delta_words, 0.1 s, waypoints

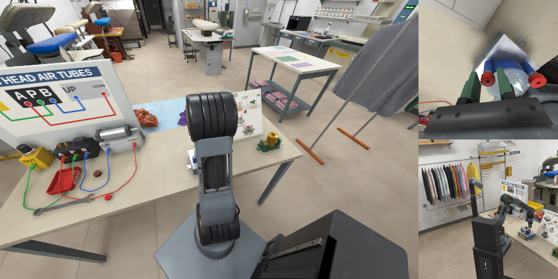R -49 542 520, -1 100 0, 91 1 -41, 34. Base. Head -48 45. Camera 665, 0 71 70, 100 0 0

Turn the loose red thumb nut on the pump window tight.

R right 0 tipaway 0 close 20 B500500500 E501500
